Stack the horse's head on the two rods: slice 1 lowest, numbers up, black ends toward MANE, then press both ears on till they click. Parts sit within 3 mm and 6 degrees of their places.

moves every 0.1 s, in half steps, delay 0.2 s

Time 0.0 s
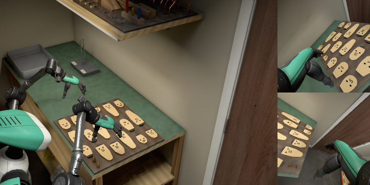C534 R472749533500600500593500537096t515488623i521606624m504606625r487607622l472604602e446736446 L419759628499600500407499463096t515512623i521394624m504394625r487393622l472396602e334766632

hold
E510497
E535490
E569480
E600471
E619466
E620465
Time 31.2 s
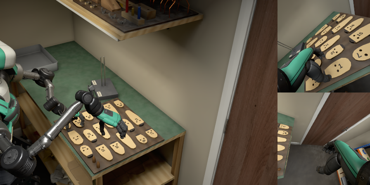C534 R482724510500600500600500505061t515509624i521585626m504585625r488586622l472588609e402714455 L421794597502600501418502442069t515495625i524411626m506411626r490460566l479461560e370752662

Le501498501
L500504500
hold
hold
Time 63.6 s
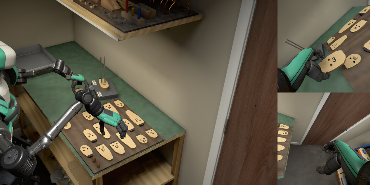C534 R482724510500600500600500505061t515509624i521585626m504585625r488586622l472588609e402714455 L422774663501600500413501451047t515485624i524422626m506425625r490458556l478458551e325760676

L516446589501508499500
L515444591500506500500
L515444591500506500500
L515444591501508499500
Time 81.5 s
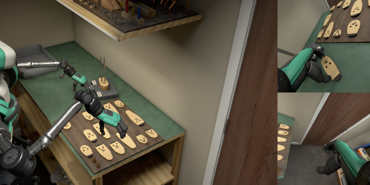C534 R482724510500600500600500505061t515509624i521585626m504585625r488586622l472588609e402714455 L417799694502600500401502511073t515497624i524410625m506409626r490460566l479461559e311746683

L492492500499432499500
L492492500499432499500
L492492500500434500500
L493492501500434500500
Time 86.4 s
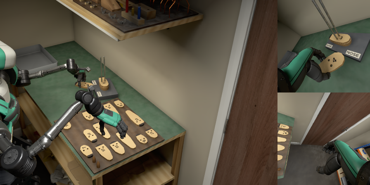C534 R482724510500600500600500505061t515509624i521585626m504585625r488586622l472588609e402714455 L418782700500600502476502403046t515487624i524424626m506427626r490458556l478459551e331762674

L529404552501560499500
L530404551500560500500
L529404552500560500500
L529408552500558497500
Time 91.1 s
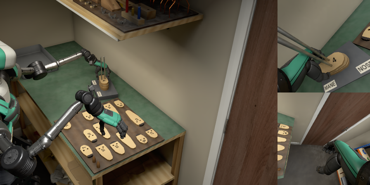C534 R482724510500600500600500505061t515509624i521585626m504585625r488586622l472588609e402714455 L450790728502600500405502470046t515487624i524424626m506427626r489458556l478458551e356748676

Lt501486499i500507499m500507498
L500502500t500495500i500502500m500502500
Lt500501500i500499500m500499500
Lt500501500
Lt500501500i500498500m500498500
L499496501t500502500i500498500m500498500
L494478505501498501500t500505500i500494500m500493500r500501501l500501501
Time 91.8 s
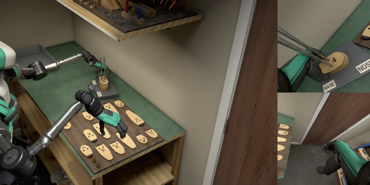C534 R482724510500600500600500505061t515509624i521585626m504585625r488586622l472588609e402714455 L450791728502600500405502470050t515489624i524423626m506426626r489458556l478458551e356748675

L485458511501496501500t500509500i500489500m500486500r501503503
L456452511500492500500t500507500i500490500m500487500r500502506l501502505
L425458506499488499500t500503500l501501504
L404476484500486500500r500500503l501502504
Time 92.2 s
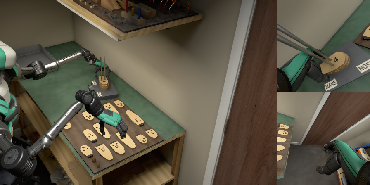C534 R482724510500600500600500505061t515509624i521585626m504585625r488586622l472588609e402714455 L449787729501600501405502468062t515494625i524416626m506418626r490459557l478459552e355748676

L404492457500484500500t500499500r500500502l501501503
L424510426499484501500r500500502
L452522403499486501500r500500502
L481532393499486501500r500500502l500500501
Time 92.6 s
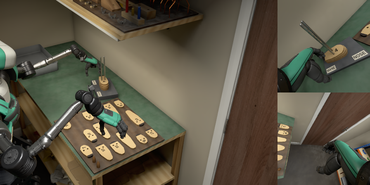C534 R482724510500600500600500505061t515509624i521585626m504585625r488586622l472588609e402714455 L432782726502600502409503459072t515497624i524410626m506410626r490460563l479462557e334752681

L501534391499486501500r500500502
L512534392497486500500l500499501
L516532399497486500500
L515524421499490501500
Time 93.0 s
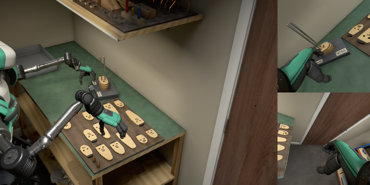C534 R482724509500600500600500505061t515509624i521585626m504585625r488586622l472588609e402714455 L426787705502600502414502450071t515496624i524410626m506410626r490460565l479462559e322757678

L511516447500494500500
L504508472500496500500
L501504489
hold
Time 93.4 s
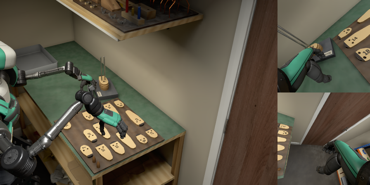C534 R482724510500600500600500505061t515509624i521585626m504585625r488586622l472588609e402714455 L430792688502600501418502443071t515496624i524410626m506410626r490460566l479461559e325763674

hold
R500498500 L501498501
R499490499e500494500 L501490501e501492499
R497476500e500484503 L500476500e500482494
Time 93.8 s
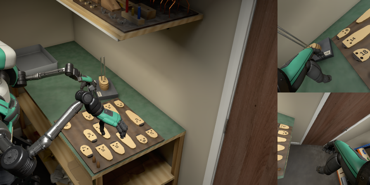C534 R482724510500600500600500505061t515509624i521585626m504585625r488586622l472588609e402714455 L430793686502600501418502442071t515496624i524410626m506410626r490460566l479461559e325764674

R497460500e498470504 L499460501e502470490
R497450500e500462506 L497450500e503464489
R500442500e502458509 L499442499e505460490
R500450500500500500500e500458506 L500448500e503460492
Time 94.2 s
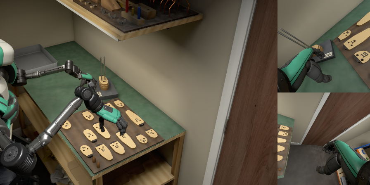C534 R481718510500600500600500505061t515509624i521585626m504585625r488586622l472588609e402711456 L430786687502600501418502442071t515496624i524410626m506410626r490460566l479461559e326760673

R500456500e497460503 L500458500e500462492
R501462501e497462503 L500464500e500464492
R501462501e498462504 L500462500e500462492
R500458500e497458503 L500458500e500460492
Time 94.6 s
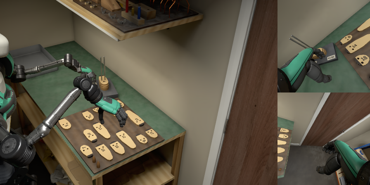C534 R481707510501600500600499505061t515509624i521585626m504585625r488586622l472588609e402702457 L430776687502600501418502442071t515496624i524410626m506410626r490460566l479461559e327752671

R500456500e499456501 L500456500e500460492
R500460500e499458501 L499460499e500462492
R500462500e499460501 L500460500e500462492
R501462499e499460501 L500464500e500462492
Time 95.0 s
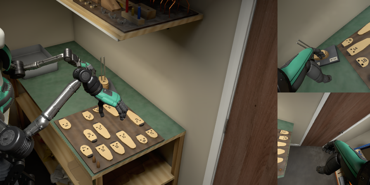C534 R481699510501600500600499505061t515509624i521585626m504585625r488586622l472588609e402693458 L430767687502600501418502442071t515496624i524410626m506410626r490460566l479461559e327744669

R501470499e496462498 L500470500e501464489
R500486500e496476498 L500486500e501480489
R500496500 Le500496492
hold
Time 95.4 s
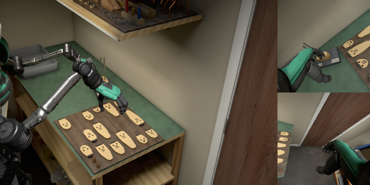C534 R482692510501600500600499505061t515509624i521585626m504585625r488586622l472588609e401685458 L430760686502600501418502443071t515496624i524410626m506410626r490460566l479461559e327736667

L500498500
hold
hold
E498511
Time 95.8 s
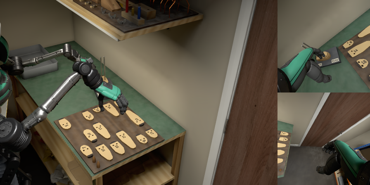C534 R482692510501600500600499505061t515509624i521585626m504585625r488586622l472588609e401684458 L430760686502600501418502442071t515496624i524410626m506410626r490460566l479461559e327736666

E494536
E488569
E483597
E481609
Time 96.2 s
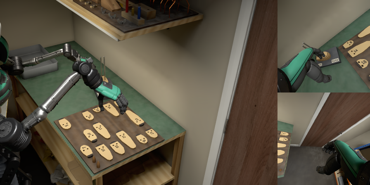C534 R482692510501600500600499505061t515509624i521585626m504585625r488586622l472588609e401684458 L430760686502600501418502442071t515496624i524410626m506410626r490460566l479461559e327736666

E483600
E488571
hold
hold
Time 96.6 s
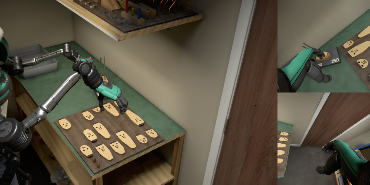C534 R482692510501600500600499505061t515509624i521585626m504585625r488586622l472588609e401684458 L430760687502600501418502442071t515496624i524410626m506410626r490460566l479461559e327736666

hold
hold
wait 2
L491508484
L480518463
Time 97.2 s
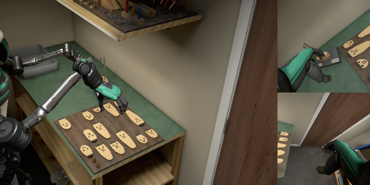C534 R482692510501600500600499505061t515509624i521585626m504585625r488586622l472588609e401684458 L430760687502600501418502442071t515496624i524410626m506410626r490460566l479461559e327736666

L468530439
L461538424
L457544416
L454544413
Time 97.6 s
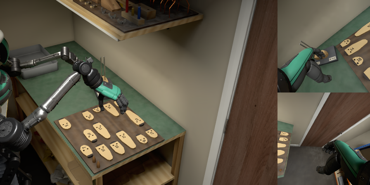C534 R482692510501600500600499505061t515509624i521585626m504585625r488586622l472588609e401684458 L426764680502600501418502442071t515496624i524410626m506410626r490460566l479461559e323738664

L456544412499500501500
L454546413
L456546412
L456546412
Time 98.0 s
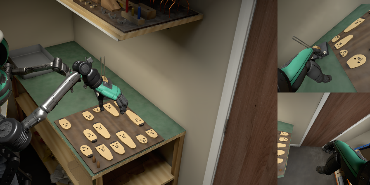C534 R482692510501600500600499505061t515509624i521585626m504585625r488586622l472588609e401684458 L417773662502600501418502442071t515496624i524410626m506410626r490460566l479461559e313743658

L456546412
L456546415e464510468
L457546419
L461548424
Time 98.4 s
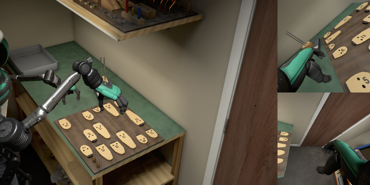C534 R482692510501600500600499505061t515509624i521585626m504585625r488586622l472588609e401684458 L408783643502600501418502442071t515496624i524410626m506410626r490460566l479461559e305746649

L471544442
L481538461
L490530481
L494522492
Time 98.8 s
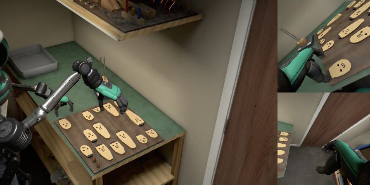C534 R482692510501600500600499505061t515509624i521585626m504585625r488586622l472588609e401684458 L401792628501600501418502442071t515496624i524410626m506410626r490460566l479461559e299748642

L499512499
hold
hold
hold
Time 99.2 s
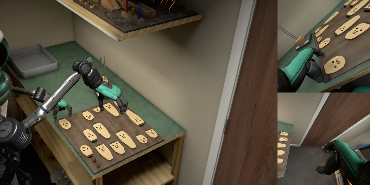C534 R482692510501600500600499505061t515509624i521585626m504585625r488586622l472588609e401684458 L399797625501600501418502442071t515496624i524410626m506410626r490460566l479461559e298748640

hold
Le505496512
Le510492528
hold
hold
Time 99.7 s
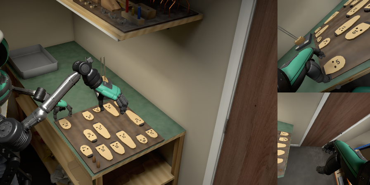C534 R482692509501600500600499505061t515509624i521585626m504585625r488586622l472588609e401684458 L399797625501600501418502442071t515496624i524410626m506410626r490460566l479461559e298748641

hold
hold
L498510496t500495500i500503500m500505500
L500522494500502500500
L500530494m500505500
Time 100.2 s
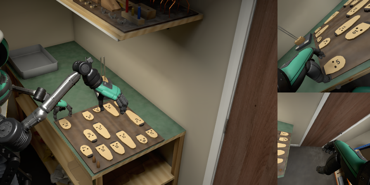C534 R482692509501600500600499505061t515509624i521585626m504585625r488586622l472588609e401684458 L399797625501600501418502442071t515496624i524411626m506410626r490460566l479461559e299747644

L500528497t500496500i500503500m500505500
L499524499t500496500m500505500
L500518500t500496500i500503500m500506500
L500510500t500496500i500503500m500506500
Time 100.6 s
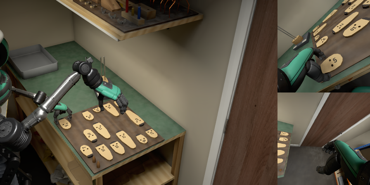C534 R482692510501600500600499505061t515509624i521585626m504585625r488586622l472588609e401684458 L399803624501600501418502443060t515490624i524415626m506417626r490460566l479461559e299748643

L500504500t500496500i500504500m500506500
L500502500t500496500i500504500m500506500
Lt500496500i500504500m500503500
Lt500501500i500505500m500501499
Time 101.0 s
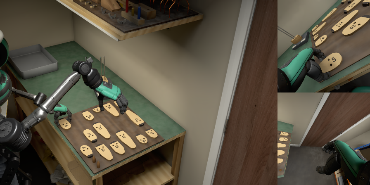C534 R482692510501600500600499505061t515509624i521585626m504585625r488586622l472588609e401684458 L399805624501600501418502443050t515486625i524419626m506424626r490460566l479461559e299748642

Li500506500m500500499
Lt500499500i500501500m500502499
L499496501t501490499i500502499m500505499r500500499
L499478501t501483498i499505499m500508498r500500497l500500497e502496510
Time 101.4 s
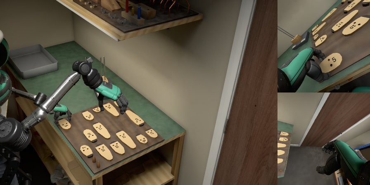C534 R482692510501600500600499505061t515509624i521585626m504585625r488586622l472588609e401684458 L399805624501600501418502443048t515487625i524423626m506425625r490460566l479461559e299748642

L500460500t501480497i499508499m500509498l501500497e502496513
L501450499t501482497i499509499r500500497
L500452500t501482497i499510498m499510497r500500497l501499498
L500468500l500500498
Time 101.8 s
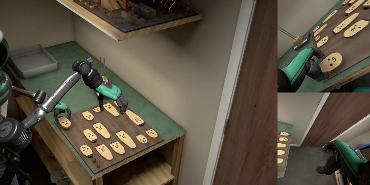C534 R482692510501600500600499505061t515509624i521585626m504585625r488586622l472588609e401684458 L399800624501600501418502443045t515484624i524423626m507426625r490460563l479461557e299747644

Lr500500497l500500498
Li499509499r500499497l500500498
hold
L500496503r500499498l500499498
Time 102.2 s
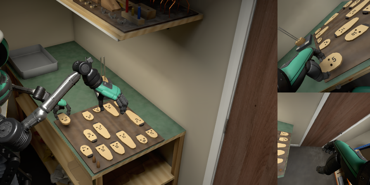C534 R482692510501600500600499505061t515509624i521585626m504585625r488586622l472588609e401684458 L399795624501600501418502443045t515485624i523423625m506427625r490460560l479460554e300747644

L503480511
L508458521500502500500
L515434537500504500500r500499498l500499499
L521418551500506500500
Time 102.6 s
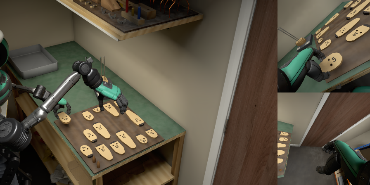C534 R482692510501600500600499505061t515509624i521585626m504585625r488586622l472588609e401684458 L400792625501600501418502443045t515485624i523423625m506427625r490459558l478459552e300747645

L526410561500508500500e527480548
L526408564500508500500t500482497r499498499e530478551
L525406565500506500500e532478545
L525406565500506500500
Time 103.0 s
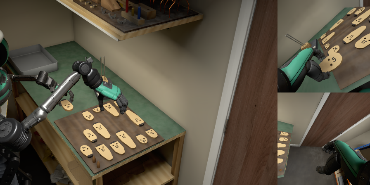C534 R482692510501600500600499505061t515509624i521585626m504585625r488586622l472588609e401684458 L404775636501600501415502447045t515485624i523423625m506427625r490458556l478458551e303744652

L523406564500508500500
L523408564500508500500
L523408564500506500500
L522406563500506500500
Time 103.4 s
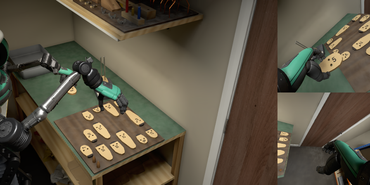C534 R482692510501600500600499505061t515509624i521585626m504585625r488586622l472588609e401684458 L409756650502600500412502452045t514485624i523423625m506427625r490457556l478458551e310740661

L520406564500506500500
L520406564501506499500
L519406563501506499500
L519406563501506501500
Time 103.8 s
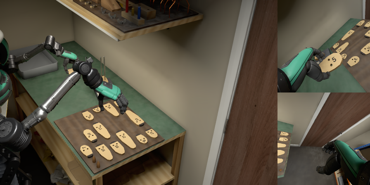C534 R482692510501600500600499505061t515509624i521585626m504585625r488586622l472588609e401684458 L413736663501600500410501456045t514485624i523423625m506427625r490457556l478458551e319734668

L519406563500508500500
L519406563500508500500
L517406561500506500500e535430536
L517406561500506500500e528420538
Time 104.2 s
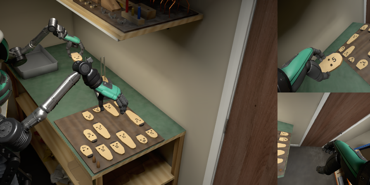C534 R482692510501600500600499505061t515509624i521585626m504585625r488586622l472588609e401684458 L417717676502600501408502461045t514485624i523423625m506427625r490457556l478458551e329725675

L517408561501506499500
L516414557501506499500
L514430545500506497500
L504498498501500499500
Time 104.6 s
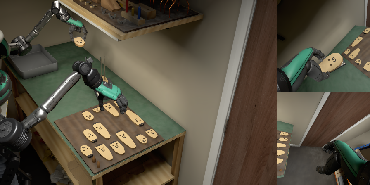C534 R482692510501600500600499505061t515509624i521585626m504585625r488586622l472588609e401684458 L421699689501600501406501465045t514485624i523423625m506427625r490457556l478458551e337710682

hold
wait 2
R503502497
L503502497
L500516494
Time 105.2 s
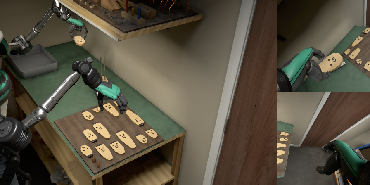C534 R481691510501600500600499505061t515509624i521585626m504585625r488586622l472588609e401684458 L420699689501600501406501466045t514485624i523423625m506427625r490457556l478458551e337709682

L495532493
L491544492
L488546495
L490542496
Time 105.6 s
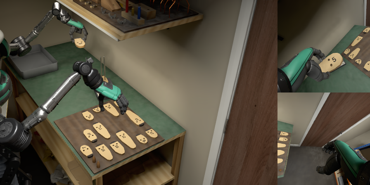C534 R482692509500600500600499505061t515509624i521585626m504585625r488586622l472588609e401684458 L420703688501600501406501466045t514485624i523423625m506427625r490457556l478458551e336711682

L493532496
L497516497
L500504497
hold
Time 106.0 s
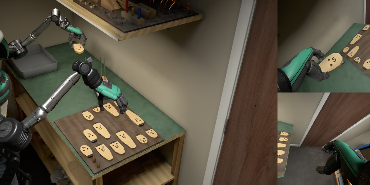C534 R482692510501600500600499505061t515509624i521585626m504585625r488586622l472588609e401684458 L418711687501600501406501466045t514485624i523423625m506427625r490457556l478458551e330716681

hold
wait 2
L499498501
hold
hold
